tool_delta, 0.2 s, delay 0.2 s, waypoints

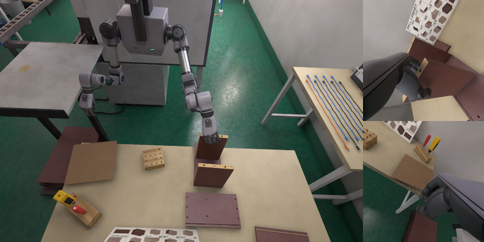R -543 932 771, 1 100 1, -11 1 -99, 17, tips 16 31 125, 22 62 125, 5 63 125, -11 40 66, -27 38 59. L 187 832 526, 42 91 -5, 14 -1 99, 34, tips 15 -22 124, 23 -71 125, 5 -71 125, -13 -71 121, -33 -72 109. Base. Camera 1855, 3 79 61, 100 -3 0

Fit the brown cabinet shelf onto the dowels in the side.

R500500500500500499500t500500500i500500500m500500501r500500499l500500500 L481500460500500500499t500500500i500500500m500500500r500500500l500500500 B500500500
